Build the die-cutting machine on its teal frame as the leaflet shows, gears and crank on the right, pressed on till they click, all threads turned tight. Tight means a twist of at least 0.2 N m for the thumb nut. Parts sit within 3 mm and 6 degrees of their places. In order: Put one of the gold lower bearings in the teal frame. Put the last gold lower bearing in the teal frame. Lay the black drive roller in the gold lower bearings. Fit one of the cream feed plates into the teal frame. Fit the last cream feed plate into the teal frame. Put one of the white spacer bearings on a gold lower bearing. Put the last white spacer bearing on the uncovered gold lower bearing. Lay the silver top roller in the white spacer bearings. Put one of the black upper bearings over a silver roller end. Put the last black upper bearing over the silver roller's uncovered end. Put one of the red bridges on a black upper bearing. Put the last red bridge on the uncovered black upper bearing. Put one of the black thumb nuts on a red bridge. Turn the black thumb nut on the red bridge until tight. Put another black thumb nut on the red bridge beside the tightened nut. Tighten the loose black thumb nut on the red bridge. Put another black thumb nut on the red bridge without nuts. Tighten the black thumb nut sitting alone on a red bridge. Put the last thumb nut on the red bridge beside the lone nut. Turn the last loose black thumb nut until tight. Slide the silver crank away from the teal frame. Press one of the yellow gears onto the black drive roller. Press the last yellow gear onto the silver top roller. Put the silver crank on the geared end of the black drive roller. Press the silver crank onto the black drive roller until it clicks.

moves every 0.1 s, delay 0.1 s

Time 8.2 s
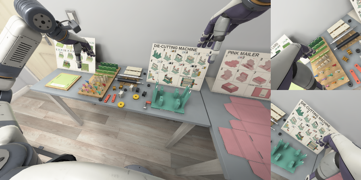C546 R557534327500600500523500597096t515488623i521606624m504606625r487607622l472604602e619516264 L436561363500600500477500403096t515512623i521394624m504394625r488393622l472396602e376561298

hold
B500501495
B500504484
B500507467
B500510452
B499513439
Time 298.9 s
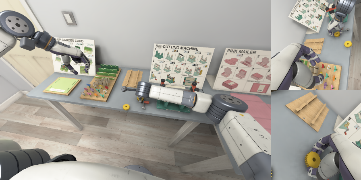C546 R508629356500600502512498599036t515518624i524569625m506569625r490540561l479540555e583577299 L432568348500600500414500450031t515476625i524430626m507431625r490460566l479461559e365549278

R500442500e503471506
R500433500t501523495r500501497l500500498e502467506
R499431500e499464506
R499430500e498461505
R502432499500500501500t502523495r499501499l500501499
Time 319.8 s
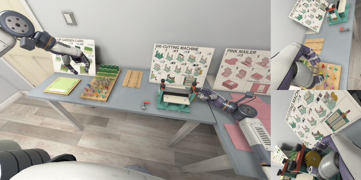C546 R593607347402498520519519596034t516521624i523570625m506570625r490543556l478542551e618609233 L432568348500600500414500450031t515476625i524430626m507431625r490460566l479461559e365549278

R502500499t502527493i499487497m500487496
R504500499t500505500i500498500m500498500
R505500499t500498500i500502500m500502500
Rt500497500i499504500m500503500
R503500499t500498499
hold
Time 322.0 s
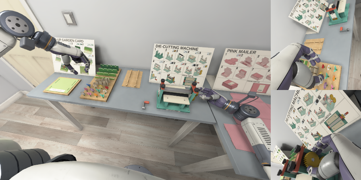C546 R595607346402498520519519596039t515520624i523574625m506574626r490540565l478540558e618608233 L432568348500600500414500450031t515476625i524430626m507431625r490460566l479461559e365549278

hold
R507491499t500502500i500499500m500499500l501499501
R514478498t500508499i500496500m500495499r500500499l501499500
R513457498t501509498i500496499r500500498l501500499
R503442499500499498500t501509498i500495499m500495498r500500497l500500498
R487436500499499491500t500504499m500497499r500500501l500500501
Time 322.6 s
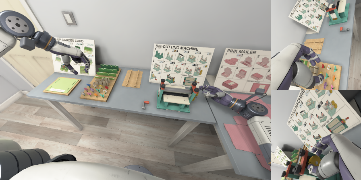C546 R599599346402498520519520596029t515526624i523570625m506570625r490540565l479539559e621605233 L432568348500600500414500450031t515476625i524430626m507431625r490460566l479461559e365549278

R471442501498498483500t501514496i499492498m500492497r500501499l500500499e525458504
R456462501498497475500t500499501i500500501m500500501r500500502l500500502
R446482501498496469500t499492502i501503501m500504502
R441493501497496466500
R441495502497496466500
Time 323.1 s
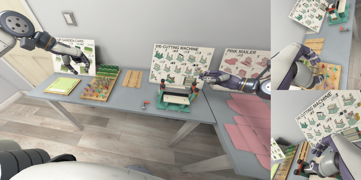C546 R583577346406530515520516597021t516531623i523567625m506567625r490540566l479539559e631587237 L432568348500600500414500450031t515476625i524430626m507431625r490460566l479461559e365549278

R441496502498497466500t500498501
R440496502498497466500
R440495502498497465500
R439496503497496465500
R438497502497496465500
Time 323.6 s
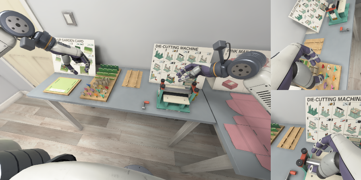C546 R554577346438578507522508597029t515525625i524569625m506569625r490540566l479539560e626576262 L432568348500600500414500450031t515476625i524430626m507431625r490460566l479461559e365549278

R439500502497496466500
R440509501498497467500
R446523501498497470500
R464544500498498480500e460499526
R483562500499499490500e483519507
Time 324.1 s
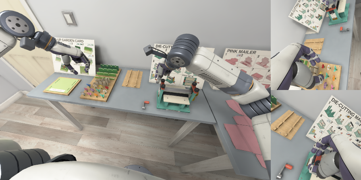C546 R526581347491600501518501598029t515525625i524569625m506569625r490540566l479539560e599562294 L432568348500600500414500450031t515476625i524430626m507431625r490460566l479461559e365549278

R497572500e500533494
R501570499e504535490
R501558499
R500546500
R501532501
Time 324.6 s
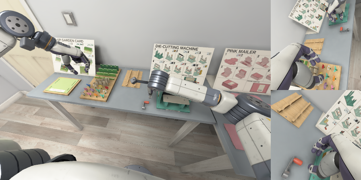C546 R522612347501600500517500599029t515525625i524569625m506569625r490540566l479539560e595575294 L432568348500600500414500450031t515476625i524430626m507431625r490460566l479461559e365549278

R501520500
R501509500
hold
hold
hold
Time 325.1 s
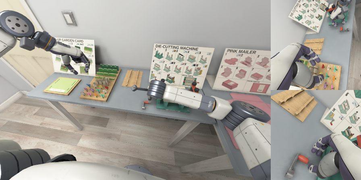C546 R522622347500600500517500598029t515525625i524569625m506569625r490540566l479539560e596580292 L432568348500600500414500450031t515476625i524430626m507431625r490460566l479461559e365549278

hold
R496507500
R493515501500499500500
R492521501
R495519501
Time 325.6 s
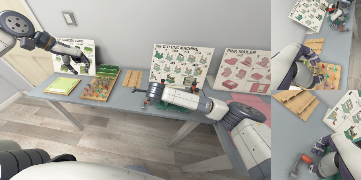C546 R521626347500600500517500599029t515525625i524569625m506569625r490540566l479539560e595581292 L432568348500600500414500450031t515476625i524430626m507431625r490460566l479461559e365549278

R497516500
R499511500
R500506500e500499500
hold
hold
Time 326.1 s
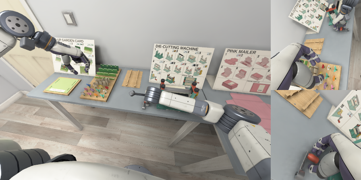C546 R519632348500600500516500599029t515525625i524569625m506569625r490540566l479539560e593585291 L432568348500600500414500450031t515476625i524430626m507431625r490460566l479461559e365550278

R500501500
hold
Rt500506500i500490500m500490500
hold
Rt500506500i500495500m500494500
Rt500506500i500497500m500497500
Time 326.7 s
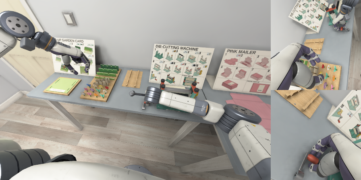C546 R519632348500600500516500599017t515529625i524560625m506560625r490540566l479539560e593584291 L432568348500600500414500450031t515476625i524430626m507431625r490460566l479461559e365550278

Rt501506498i499498499m500497499
Rt502518494i498492497m500492496r500501498l500500498
Rt503527489i497488495m500488493r500500497l501500497
Ri498487496r500500497
R500493500t503528489i498486495m499487494r500500497l501501497
R500481500t503528488r500500497
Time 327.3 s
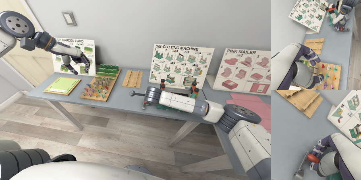C546 R519632347500600500516500599012t515532624i523559625m507559624r490540563l479539557e593584291 L432568348500600500414500450031t515476625i524430626m507431625r490460566l479461559e365550278

R500463501t502527489r500500497l500500498
R500447500t502524490i498488495m499488494r500500497l500500498
R499436500t502522492m499489495l500500498e499467512
R500431500t502520493i498490496m499490496r500501497l500501498e499462512
R509437501499500500500t502520493l500501498
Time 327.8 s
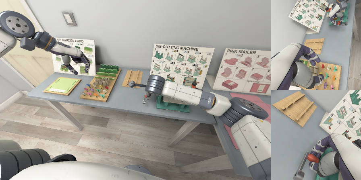C546 R519612347500600500517500599012t515532624i523559625m507559625r490540559l479540553e594575295 L432568348500600500414500450031t515476625i524430626m507431625r490460566l479461559e365550278

R523447503497500500500t502519493m499491496
R530463503497500500500r499501499l500501499
R526479503498500500500
R527492503498500500500t502521492i499489496m499490495r500501499
R541497505496500501500t502523492m499489495r500502499
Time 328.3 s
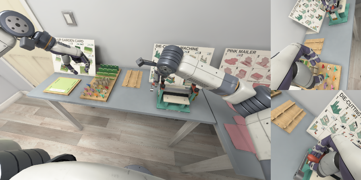C546 R529589348500600497517503599012t515532624i523559625m506559625r490542557l478542551e599563294 L432567348500600500414500450031t515476625i524430626m507431625r490460566l479461559e365549278

R558500507495500501500t502524491i498488496e536499473
R567500507494500501500e538496469
R571500508494500501500t502523491
R569500508494500501500
R569500508495500501500
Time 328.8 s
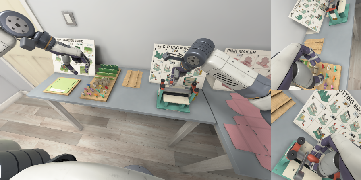C546 R556588351498599489516511598012t515532624i523559625m505559625r490543556l478542551e615562282 L432568348500600500414500450031t515476625i524430626m507431625r490460566l479461559e365550278

R568500507495500501500t502522492m500490495
R571500507495500501500
R570501508494500500500
R566509508495500500500t501521493i499489496m500490496e509495488
R557524507496500500500
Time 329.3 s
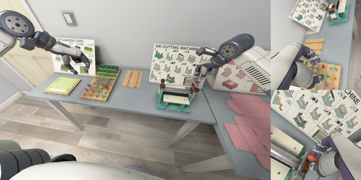C546 R592588354496598479516521596012t515532624i523559625m506559625r490543556l478542551e624562270 L432567348500600500414500450031t515476625i524430626m507431625r490460566l479461559e365549278

R541542504497501500500
R521557502t502520493i498491496
R507559501t502519494m499491496
R500549500t502518494i499492497
R499535500t502519494i499491497
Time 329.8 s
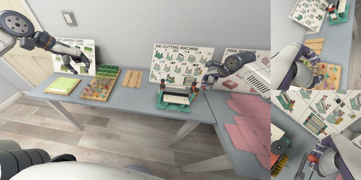C546 R609609356496597474516526595012t514532624i523559625m506559625r490543556l478542551e626568266 L432567348500600500414500450031t515476625i524430626m507431625r490460566l479461559e365549278

R499522499t502521493i499490497m500490495
R500513500500500500500
R500506500
Rt502520493
hold
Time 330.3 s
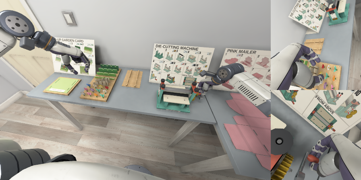C546 R609620356496597474516526595012t514531624i524559625m507559625r490543556l478542551e625572265 L432567348500600500414500450031t515476625i524430626m507431625r490460566l479461559e365549278

Rt502519494i498492497m499491496
hold
Rt502518494
hold
R498500501500501501500
R495501502500502503500
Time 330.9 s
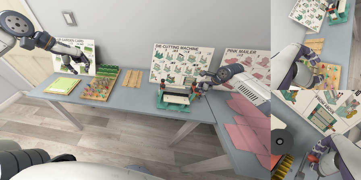C546 R609620356496597474516526595012t514531624i524559625m506559625r490543556l478542551e626572265 L432567348500600500414500450031t515476625i524430626m507431625r490460566l479461559e365549278

R493502502500502503500
R493502502500502502500
R491501502
R491500502
R491500501t503519494
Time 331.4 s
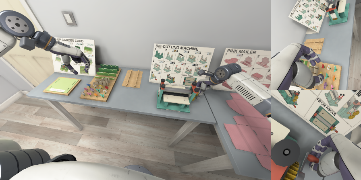C546 R605621357492596475518526595012t514531624i524559625m506559625r490543556l478542551e625573266 L432567348500600500414500450031t515476625i524430626m507431625r490460566l479461559e365549278

R492500501
R495500501
hold
hold
hold
R499505498503500500500t501510497i499496498m499495498
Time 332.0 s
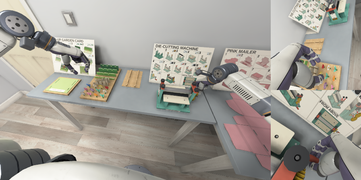C546 R603621358492596475518527595012t514531624i524559625m506559625r490543556l478542551e624574267 L432567348500600500414500450031t515476625i524430626m507431625r490460566l479461559e365549278

R499510496505500499500t501500500i500499500m500499500
R499513493506500499500t500499500i500501500m500501500e508503485
R499512492506500499500
R499511490506500499500
R498510489506500499500
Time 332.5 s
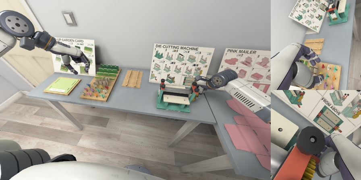C546 R603626355493598483519518597016t514530624i524560625m506560625r490543556l478542551e627575261 L432567348500600500414500450031t515476625i524430626m507431625r490460566l479461559e365549278

R498508488506500499500
R498507488506500499500t500501500
R499506488506500499500
R499505487506500499500
R498503486506500499500
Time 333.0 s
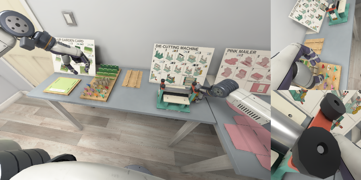C546 R602629350495600493519507598015t514530624i524560625m506560625r490543556l478542551e630577252 L432568348500600500414500450031t515476625i524430626m507431625r490460566l479461559e365549278

R497502487506500499500
R498501492504500500500
hold
R500500500
Ri500499500
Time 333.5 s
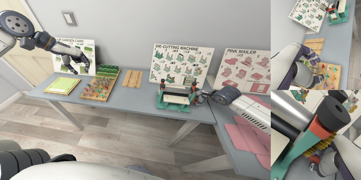C546 R601630346496600500519500598015t514530624i524560625m506560625r490543556l478542551e633577245 L432567348500600500414500450031t515476625i524430626m507431625r490460566l479461559e365549278

hold
Rt500494500i500508500m500508500r500499502l500499501
Rt501494500i500510500r500498506l500500503
R500501500t501496500i500508500r500499504l500499504
Ri500502500r500497504l501497504
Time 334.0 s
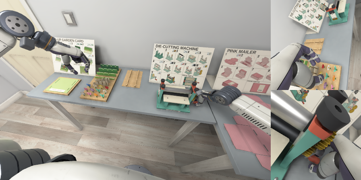C546 R601630346496600500519501598027t514525624i524568625m506567625r490542560l478541553e633577245 L432567348500600500414500450031t515476625i524430626m507431625r490460566l479461559e365549278

R500500500r500498504l501498505
R500499500
R502495500500501503500r500500502
R506489499501503509500r500500502l500500501
R510485498501505516500
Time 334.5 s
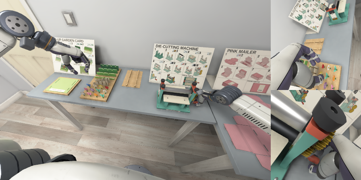C546 R601629346493600500520501598028t515525624i524568625m506568625r490540565l479539559e633577245 L432568348500600500414500450031t515476625i524430626m507431625r490460566l479461559e365549278

R511486497501507522500r500501501
R510489498502508526500
R509494498502509528500
R507497498502509528500
R506498498502509528500
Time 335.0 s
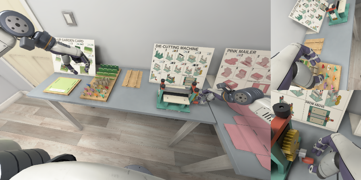C546 R605623345454589507530509595028t515525624i524568625m506568625r490540566l479539559e635575238 L432567348500600500414500450031t515476625i524430626m507431625r490460566l479461559e365549278

R507498497502509528500
R506499497501509528500
R505499498501509529500
R504499498502509529500e498510490
R504499498502509528500
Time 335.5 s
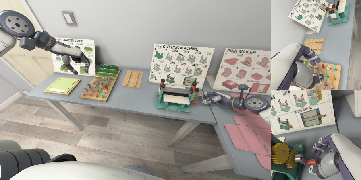C546 R606621344420556519537523590028t515525624i524568625m506568625r490540566l479539559e635578231 L432567348500600500414500450031t515476625i524430626m507431625r490460566l479461559e365549278

R504499497502509528500
R504500497502509528500
R503500498502509527500
R502500498501508524500e490523492
R501500499501506518500e489523493
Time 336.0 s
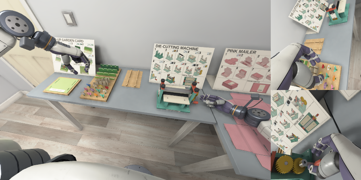C546 R608619344407513534537538585028t515525624i524568625m506568625r490540566l479539559e632586227 L432567348500600500414500450031t515476625i524430626m507431625r490460566l479461559e365549278

R501500499501504511500
hold
R500500500500500502500
R500500500
hold
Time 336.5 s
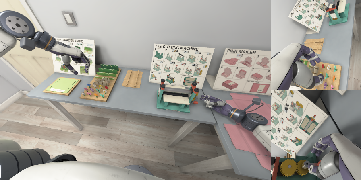C546 R608619343408500539535542584028t515525624i524568625m506568625r490540566l479539559e629593224 L432568348500600500414500450031t515476625i524430626m507431625r490460566l479461559e365549278

hold
Rt515505500i501511501m500505502r500500501
Rt540525492i502534498m500524504r499500517l501498505
Rt549544477i503556486m500557496r496526548l497507529
Rt534557461i502558473m498568482r491578546l486542544
Rt501557456i500536478m498553476r494597513l478576523
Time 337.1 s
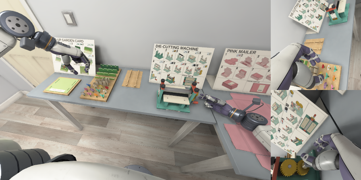C546 R608619343408500538535542584038t555547617i526604623m506597629r489542590l481538570e629593225 L432568348500600500414500450031t515476625i524430626m507431625r490460566l479461559e365549278

Rt489536471i500514489m498524484r497573482l484576493
Rt491515488i500506494m499510490r501522488l490537487
Rt499499502i497493507m500497502r500503498l493512491
Rt497486510i491464524m499457520r500481512l496499500
Rt488472514i491431528m500410506r504432510l499473507
